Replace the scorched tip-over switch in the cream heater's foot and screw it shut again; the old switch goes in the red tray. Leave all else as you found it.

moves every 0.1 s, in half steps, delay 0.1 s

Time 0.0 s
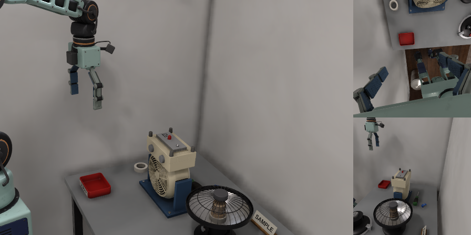C524 R435619543500600500564500423138e395529468

hold
B505500495
B517500484
B533499470
B546498459
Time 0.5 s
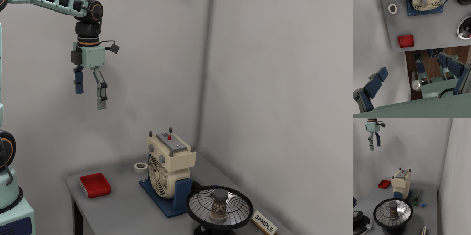C524 R438619544501600500562500422138e397529469

B550498454
B548498455
B540499463
B524499478
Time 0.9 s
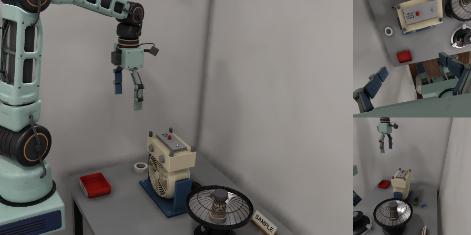C524 R471620549500600500550500413138e416529480

hold
hold
hold
hold
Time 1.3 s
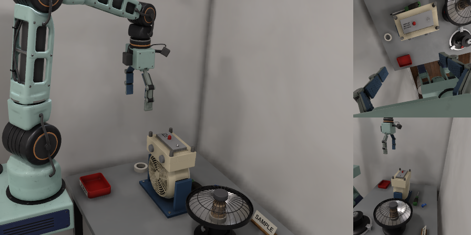C524 R475619549500600500548500412138e422529482

hold
hold
R521508505498516502460
R547516510495534505460
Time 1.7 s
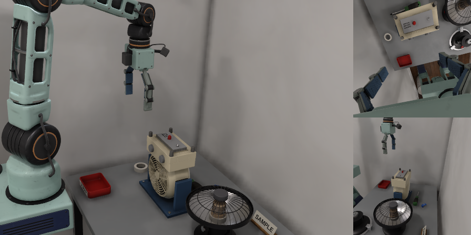C524 R475619549500600500548500412138e422529482

R575528514492554508460
R594534519490570510460
R604538521491578512460
R610540522493580513460
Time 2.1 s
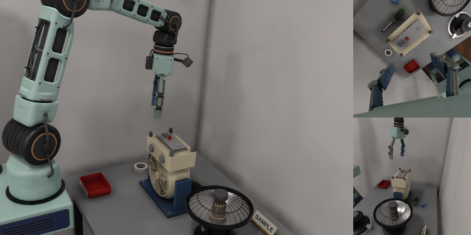C524 R493626552492600495503495400096e434534496

R612540523497582514471
R608542522499580514500
R606550521501578515500
R600562522503572513500
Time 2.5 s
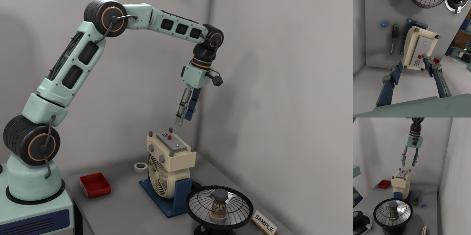C524 R517635557478598501446488417060e456548511

R584580518504562509500
R566596515505548507500
R541604511505530503500
R521612507504516501500
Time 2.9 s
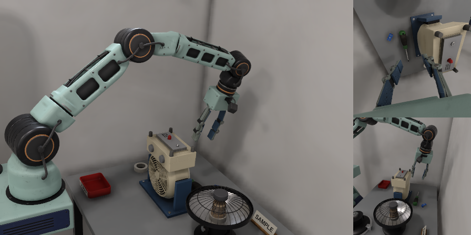C524 R534654560473595513417484446060e474565516

R507612504502506498500
R502602500
R498578500
R498552500
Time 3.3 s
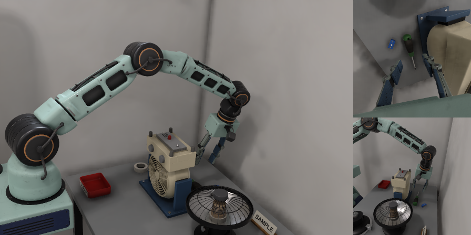C524 R536677561473595515415484450060e480575519

R500522502
R500506500
hold
hold
R497522497500502500488
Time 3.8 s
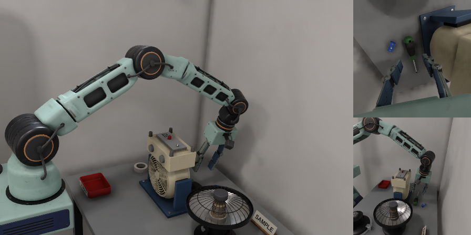C524 R536682561474595515415485449060e481577519

R491548496500506500500
R487566495500508500500
R489566495500508500500
R493554494
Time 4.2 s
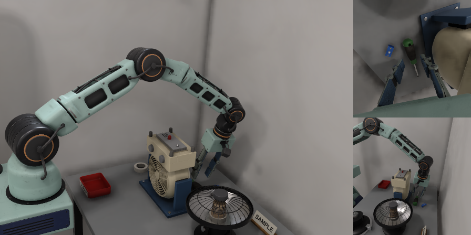C524 R534691560474595516413485453048e482580520

R497540495
R498534500
R498528502
R500516500
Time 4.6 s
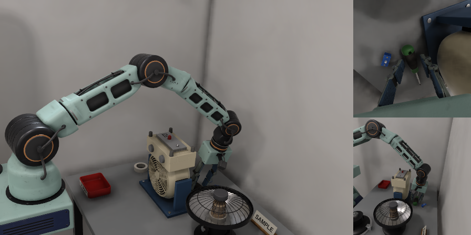C524 R533701559474595516412484454048e484584521

R500506500500502498460
R500500500500502498460
R500498500500500500460
R500500500500500500463
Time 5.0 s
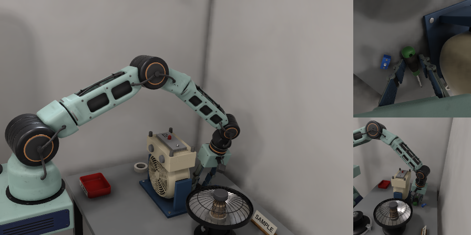C524 R533703559475595517412485455037e484585521

R500500500500500500500
hold
R500496500
R500476500
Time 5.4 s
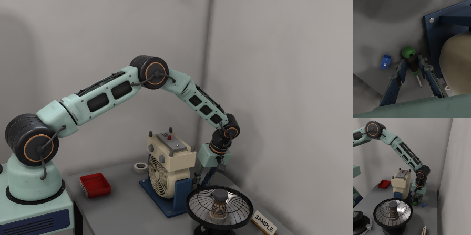C524 R533703559475595517412485455033e484585521

R500454500
R500448500
R500454500
R500472500
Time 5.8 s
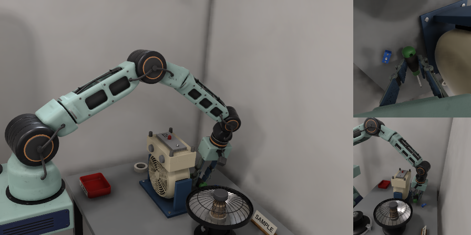C524 R533695559476596517412485455033e482580520

hold
hold
hold
R500474498498498498500
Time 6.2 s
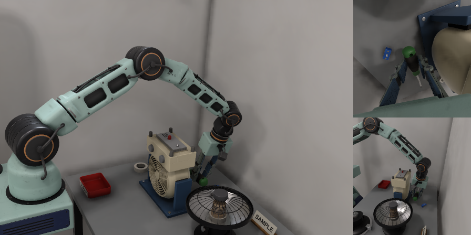C524 R533692559475595517412485455033e481578520

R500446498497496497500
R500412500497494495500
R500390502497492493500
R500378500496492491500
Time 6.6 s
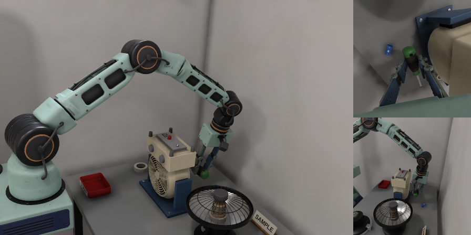C524 R533680559477596515413487453033e477572519

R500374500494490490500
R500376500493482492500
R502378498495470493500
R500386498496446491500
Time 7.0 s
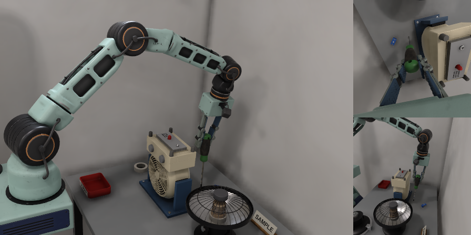C524 R533654559483598509417491445031e468560517

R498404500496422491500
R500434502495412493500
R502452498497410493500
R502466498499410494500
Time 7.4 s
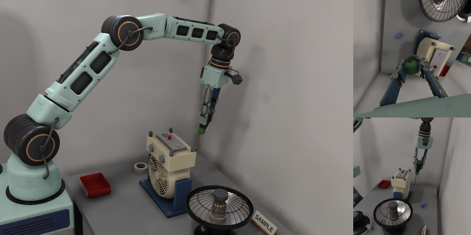C524 R533632559488599498456493411031e466557516

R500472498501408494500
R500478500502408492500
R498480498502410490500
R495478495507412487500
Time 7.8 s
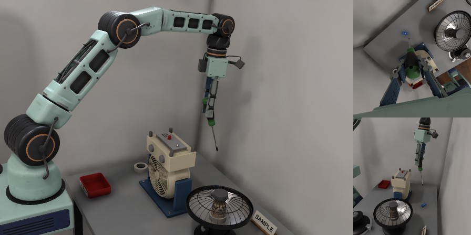C524 R534626559497600493523494403030e463554514

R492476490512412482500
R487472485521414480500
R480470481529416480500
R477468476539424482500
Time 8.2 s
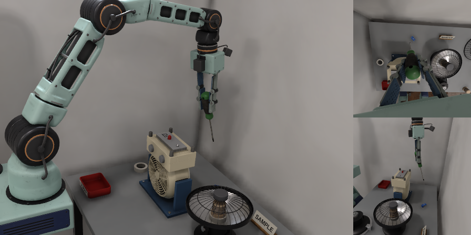C524 R532622557510600502573494432030e453542502

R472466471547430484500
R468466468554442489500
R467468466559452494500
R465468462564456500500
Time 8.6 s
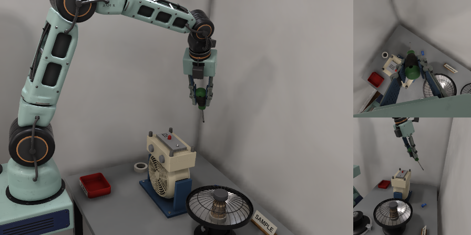C524 R525614551511589544599496484030e440533482

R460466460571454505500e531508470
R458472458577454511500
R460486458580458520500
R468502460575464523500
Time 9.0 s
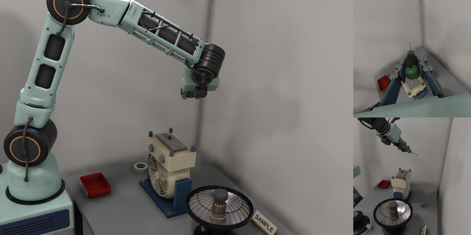C524 R516607542489555583599497515030e445534474

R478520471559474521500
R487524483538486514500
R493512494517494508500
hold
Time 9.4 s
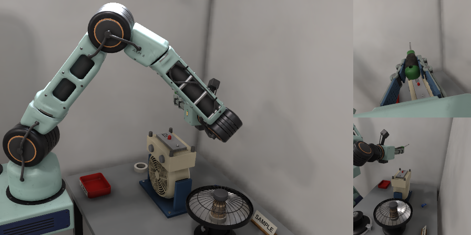C524 R511610536467512594594500533030e467545467

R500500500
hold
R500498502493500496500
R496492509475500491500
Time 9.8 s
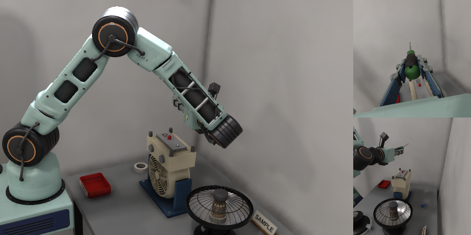C524 R511611536466510593594500534030e468546467

R492486517452500483500
R489480524430498474500
R486476528419498470500
R488472528413500467500
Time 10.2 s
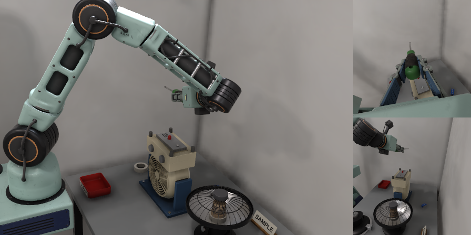C524 R510609538468537587594501535030e454537473

R490472526413500467500
R492472527411500466500
R492482529411502466500
R492500529413502467500
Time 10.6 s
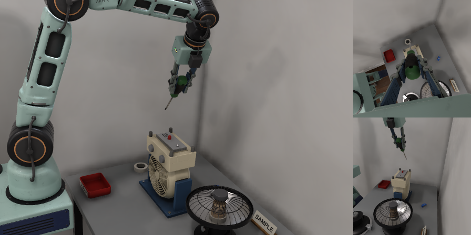C524 R507602545486593535594501535030e438532482

R492516529421500470500
R492534527437500478500
R491544521452500483500
R493546515468500489500
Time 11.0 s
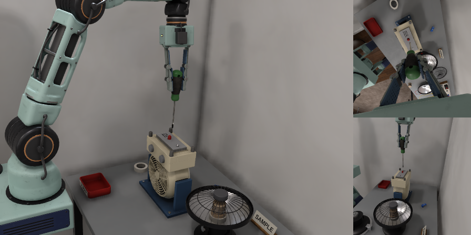C524 R505604551508597478594500534030e444537499

R496534509483500494500
R498518502492500498500
hold
hold
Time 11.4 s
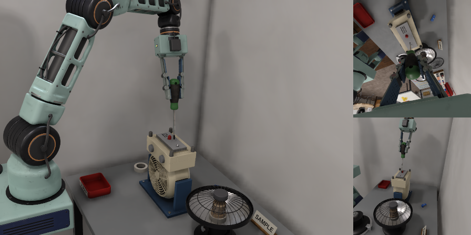C524 R504611554514591462594500534030e446541507

hold
R500500500
R500504500
R500506500
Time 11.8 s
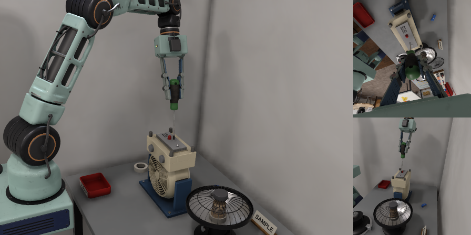C524 R504611554514591462594500534030e446541507

R500508500
R500508500
R500508500
R500508500
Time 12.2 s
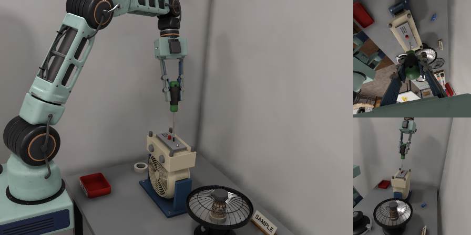C524 R504613554514591462594500534030e446541507

R500508500
R500500500
hold
hold
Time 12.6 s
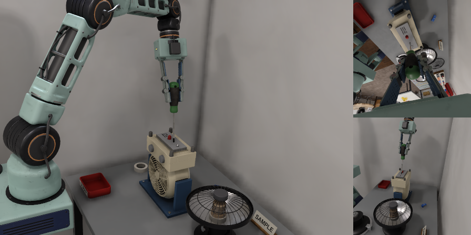C524 R504614554514591462594500534030e447541507

hold
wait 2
R498500500500500500509
hold
hold
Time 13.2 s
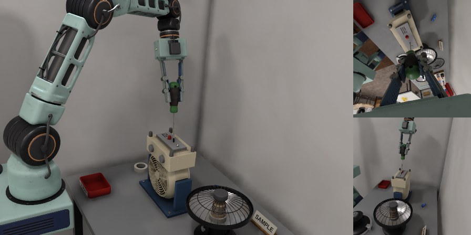C524 R504614554514591462594500534031e446541507

R500500500505500503500
R500502498515500505500
R501504496523500507500
R503504495525500509500
